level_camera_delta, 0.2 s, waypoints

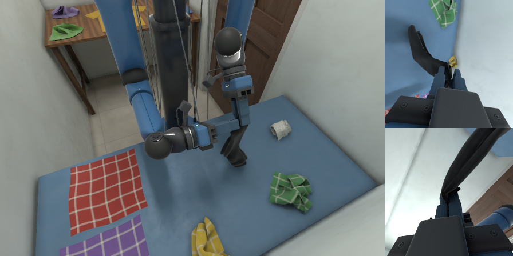R 130 428 342, 94 -1 33, -23 70 68, 7. L 158 426 355, 24 72 -66, 24 -70 -68, 20. Base. Camera 1444, 2 79 61, 100 -2 0

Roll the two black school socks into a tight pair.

R500500500500500500501 L500500500500500500500 B500500500
